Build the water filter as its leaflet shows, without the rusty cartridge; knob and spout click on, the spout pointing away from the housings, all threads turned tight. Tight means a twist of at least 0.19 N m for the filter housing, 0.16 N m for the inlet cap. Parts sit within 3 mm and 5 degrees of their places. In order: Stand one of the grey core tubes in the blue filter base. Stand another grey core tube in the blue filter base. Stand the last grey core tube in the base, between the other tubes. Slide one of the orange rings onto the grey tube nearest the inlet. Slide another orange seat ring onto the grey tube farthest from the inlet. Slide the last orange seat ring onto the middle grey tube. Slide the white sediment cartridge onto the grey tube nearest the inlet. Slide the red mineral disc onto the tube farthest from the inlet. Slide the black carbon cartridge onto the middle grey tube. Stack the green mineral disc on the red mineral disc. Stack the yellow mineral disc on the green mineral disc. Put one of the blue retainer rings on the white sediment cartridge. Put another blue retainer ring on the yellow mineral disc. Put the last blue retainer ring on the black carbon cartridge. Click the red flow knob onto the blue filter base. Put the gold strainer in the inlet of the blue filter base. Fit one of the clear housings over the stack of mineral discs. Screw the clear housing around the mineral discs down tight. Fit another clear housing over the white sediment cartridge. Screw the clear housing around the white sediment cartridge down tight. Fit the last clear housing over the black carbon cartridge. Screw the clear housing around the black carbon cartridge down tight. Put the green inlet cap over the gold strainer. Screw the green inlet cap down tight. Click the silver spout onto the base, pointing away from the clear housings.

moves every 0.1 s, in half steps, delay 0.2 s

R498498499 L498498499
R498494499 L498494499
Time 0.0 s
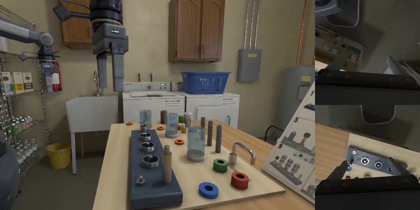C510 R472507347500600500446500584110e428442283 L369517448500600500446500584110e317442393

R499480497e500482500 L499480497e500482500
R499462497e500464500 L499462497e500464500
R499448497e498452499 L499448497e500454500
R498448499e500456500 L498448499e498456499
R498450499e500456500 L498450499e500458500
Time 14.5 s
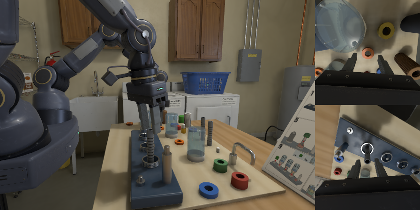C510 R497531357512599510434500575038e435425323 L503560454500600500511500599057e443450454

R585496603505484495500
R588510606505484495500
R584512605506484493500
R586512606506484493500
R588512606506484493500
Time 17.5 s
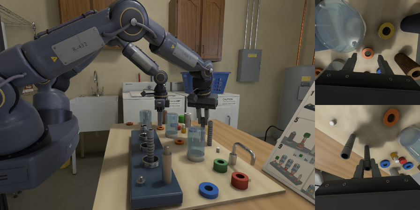C510 R548549419515596525414500551017e479464362 L503560454500600500511500599057e443450454

R498474499
R494452498
R473440492
R448442485500502500500
R413450477500504500500
R385462471500506500500
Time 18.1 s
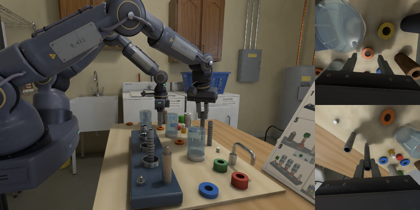C510 R545540418515595525414500551017e474455359 L503560454500600500511500599057e443450454

R370470467500506500500
R369470465499506502500
R369470465499506502500
R373472466499506502500
R376476469499506502500
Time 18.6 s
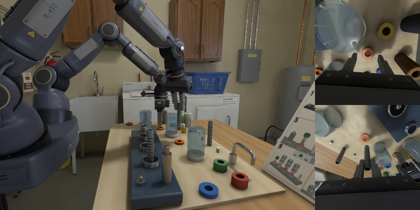C510 R516530410517595525417500556017e454433347 L503560454500600500511500599057e443450454

R387484472498506501500
R423508480
R455528489
R483526495
hold
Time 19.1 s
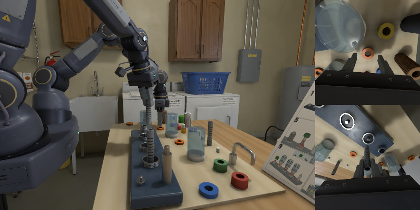C510 R489528403518596524419500559017e440425341 L503560454500600500511500599057e443450454

hold
R498498499
R500502500
R500514500
R500526500
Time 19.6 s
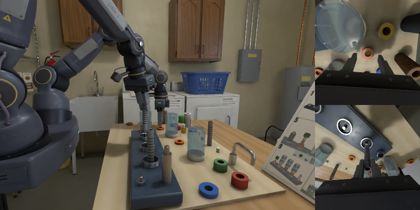C510 R488531403517596523419500559017e440426341 L503560454500600500511500599057e443450454

R498534499
R498534499
R498532499
R498528499
R498518499
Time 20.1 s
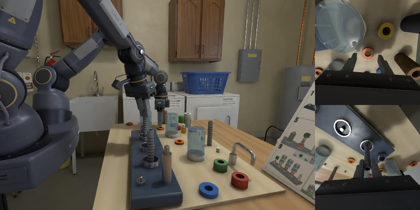C510 R488538403517596523419500559017e444428345 L503560454500600500511500599057e443450454

hold
hold
R498500499500502500521
hold
R498500499500500500500
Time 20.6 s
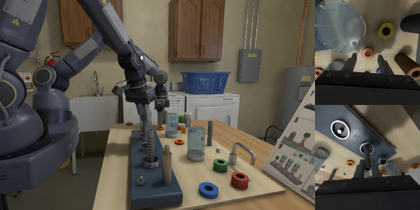C510 R488541403518596523420500560017e445428347 L503560454500600500511500599057e443450454

hold
hold
hold
R498492499
R498466499e482490489
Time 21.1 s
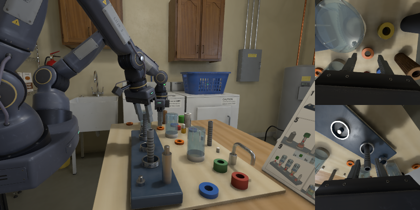C510 R488542403517596523420500559038e445428347 L503560454500600500511500599057e443450454

R502434499
R523406500499502502500
R550400500497506503500
R587428500495510505500
R616468500495514505500
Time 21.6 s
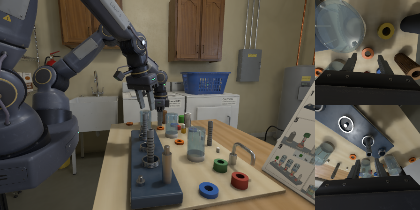C510 R494525403517596522421500561038e440425341 L503560454500600500511500599057e443450454

R627504501495516505500
R627522499493514504500
R627530499493514504500
R627532499495516505500
R627534499495516505500
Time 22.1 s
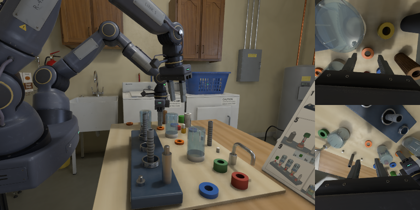C510 R526524403514598515429500570038e458437352 L503560454500600500511500599057e443450454

R615536499495514505500
R581544500497510503500
R542548499
R515532500
hold
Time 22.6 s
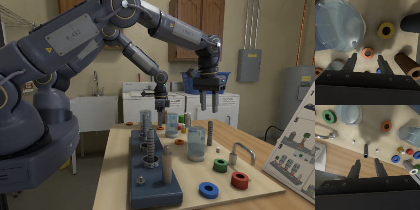C510 R551535403511599510437499577038e476459362 L503560454500600500511500599057e443450454

hold
hold
R498526499
R500554500
R498566499
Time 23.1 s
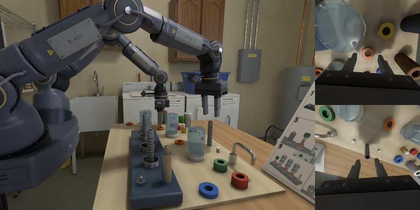C510 R551538403512599510437500577038e477460362 L503560454500600500511500599057e443450454

R498554499
R496532499
R498510499
R498498499
hold
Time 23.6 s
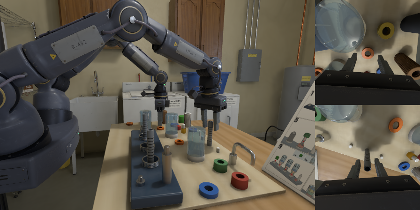C510 R551550404512599510437500577038e479464363 L503560454500600500511500599057e443450454

R498498499500500500475
hold
hold
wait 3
R498494499
R498474499
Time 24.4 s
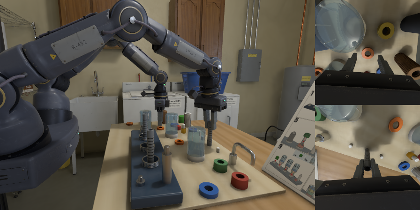C510 R551550404512599510437500577018e479465363 L503560454500600500511500599057e443450454

R495450496
R472440488
R444442478
R410450464
R387462453
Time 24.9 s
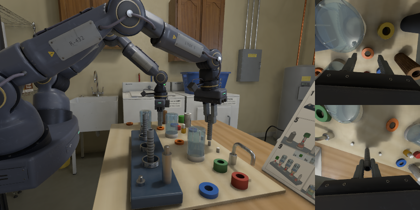C510 R548540402512599510437500577018e474455360 L503560454500600500511500599057e443450454

R373470449499498502500
R371470449
R372470447498498501500
R372472447
R377476450
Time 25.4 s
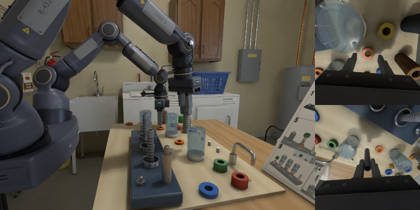C510 R519531390512599510436500577017e453432345 L503560454500600500511500599057e443450454

R388484454499498502500
R422508467
R455528483
R483526493
R494510498
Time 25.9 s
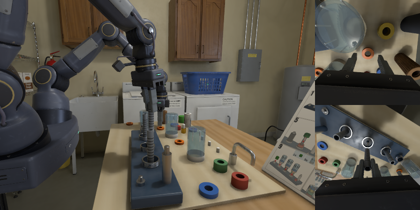C510 R493529379512599510435500576017e438425333 L503560454500600500511500599057e443450454

hold
hold
R500512500
R500526500501500498500
R500534500
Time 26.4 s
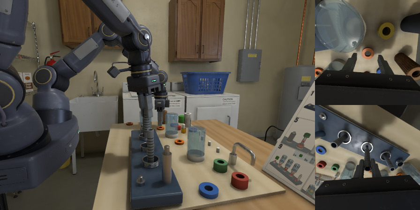C510 R492532379511599510435500576017e439425334 L503560454500600500511500599057e443450454

R498534501
R498532499
R498530499e515506521
R498516499e508504515
Re502502507
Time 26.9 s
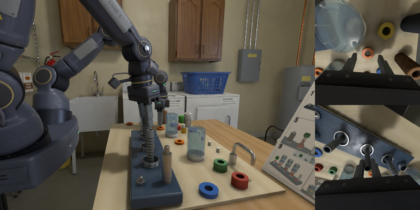C510 R492541379512599510435500576018e443427338 L503560454500600500511500599057e443450454

hold
hold
R498498499500500500540 L498526499
R498498499500502500500 L499548502
L498540501
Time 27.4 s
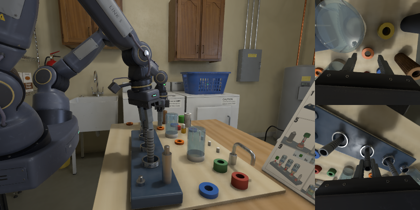C510 R492542379512599510435500576017e443427339 L503560454500600500511500599057e444451454

hold
hold
L498498499
hold
hold
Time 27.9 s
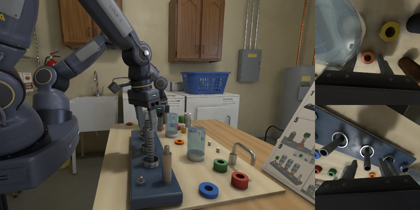C510 R492542379512599510436500577057e443427339 L503567454500600500511500599057e446454454

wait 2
R498472499 L498498499500500500460
R502442499500502500500 L498498499500500500460
R513414498499516502500 L498498499500500500460
R527406493499532504500 L498498499500500500460
R549418489496552505500 L498500499500500500460
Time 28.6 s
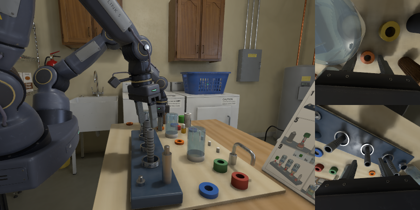C510 R492534379512599509437500578057e438425335 L503567454500600500511500599047e446454454

R564446487496566507500
R575470484498578508500
R577488485498582508500
R578502483500584508500
R575510484502582509500
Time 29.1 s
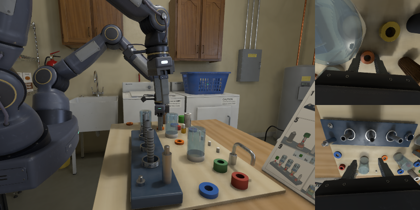C510 R508519376509600502487500599057e442426341 L503567454500600500511500599037e446454454

R575510486502580507500
R575510486502578507500 L498494499
R559508490503562505500 L498472499
R540506493503546503500 L498444499
R518500495502524501500 L498412499
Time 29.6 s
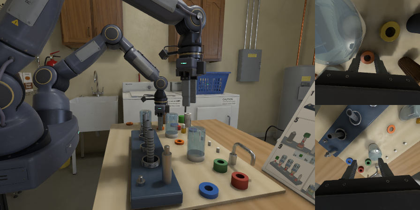C510 R528521372501600499556501583057e457436353 L503566454500600500511500599037e445453454

R505500497 L496390499
R500498500501500498500 L495378488501500498500
L489384472499498496500
L482402445500498494500
L477424421498498491500
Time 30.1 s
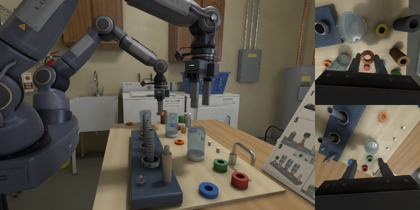C510 R532522371500600500568500573057e459438353 L503541453501600500511500599037e433440453

L470452402499498487500
L468476393498496485500
L467492391498496485500e468474453
L466496386498496485500
L467498391498496485500
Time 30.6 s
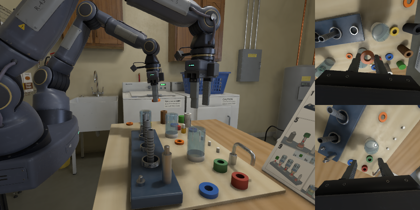C510 R532522371500600500568500573057e459438353 L496527430512599499508500600037e421430444

L466498393498496485500
L472498417499498489500
L480498438500498494500
L490500470499500496500
L495500490499500498500
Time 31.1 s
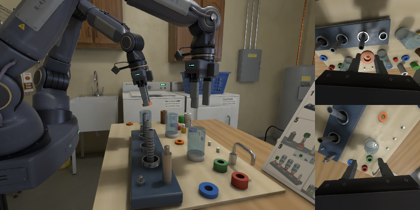C510 R532522371500600500568500573057e459438354 L489526404524597499505500600037e415427432

hold
R496498501
hold
L498498499
L496508501
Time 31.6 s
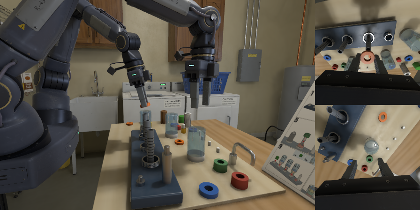C510 R532522371500600500568500573057e459438353 L488527402525597499504500600037e415427432

L489526503
L486536504
L491530504
L498518501
L504508499
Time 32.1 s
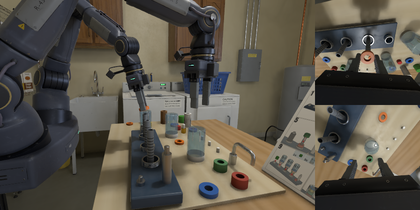C510 R532522371500600500568500573057e459438353 L487532402525597499505500600037e416427430

L506504500500500508500
L502506501502500523500
L498506499501500532500
L496506499501500532500
L496504501501500525500
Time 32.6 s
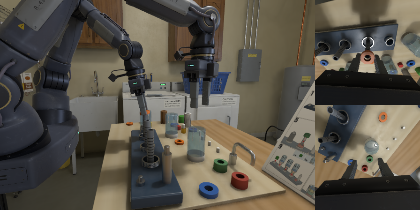C510 R532522371500600500568500573057e459438353 L488535402514599499504500600037e423431430

hold
hold
hold
L498498499
L498502499
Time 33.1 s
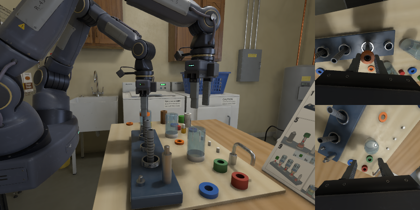C510 R532522371500600500568500573057e459438353 L487535402500600500504500600037e428434430

L498520499
L498542501
L498566501
L498574501
L498566501
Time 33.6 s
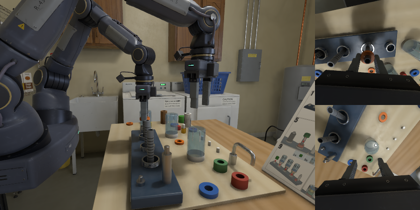C510 R532522371500600500568500573057e459438353 L487544402500600500504500600037e431437428

L498550501
L498526499
L498508499
hold
hold
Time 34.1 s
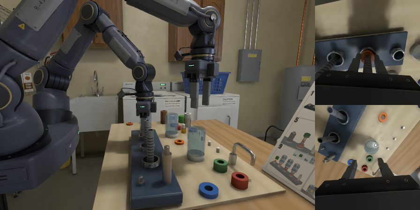C510 R532522371500600500568500573057e459438353 L487555402500600500504500600037e436441426

L498498501500500500520
hold
hold
hold
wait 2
L498494499
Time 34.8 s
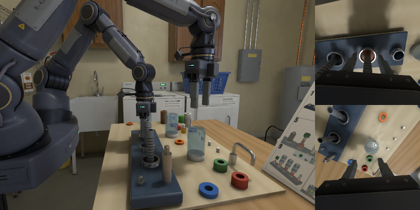C510 R532522371500600500568500573057e459438353 L487555402500600500504500600057e436441426

L498466499
R498498501500502500500 L498434501
L496400507
R496500505 L490380520
R491514524 L479398550
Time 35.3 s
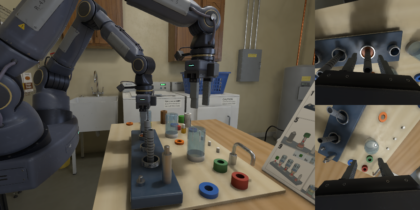C510 R532522371500600500569500573057e459438354 L487542403501600500504500600057e430436429

R483532551500498500500 L466428584
R476552583 L456476610
R471564600 L453514620
R469570608 L450536623
R470572606 L450540623
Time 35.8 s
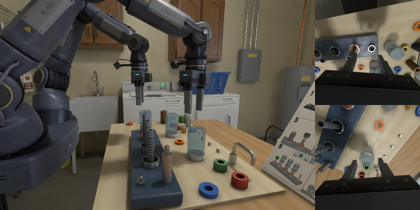C510 R529530384500600500568500573057e460440359 L480528421501600500504500600057e418428441

R474582592 L451540619
R479592573 L452540617
R485588544 L451542619
R492568521 L452544617
R497538503 L455560606502502501500
